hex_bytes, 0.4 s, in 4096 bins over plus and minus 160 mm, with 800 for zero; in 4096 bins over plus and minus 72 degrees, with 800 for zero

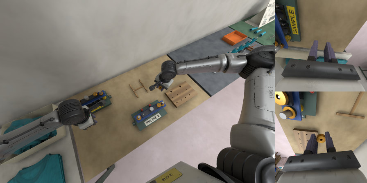R 157 539 315, 0 100 0, -75 -1 66, 25. L -245 512 90, 0 100 0, 51 0 -86, 21. Base. Head -24 62. Camera 707, 0 89 46, 100 0 0

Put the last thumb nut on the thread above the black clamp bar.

CA677F71D7FF7F6753FEB800800800800800800C57800800800800800
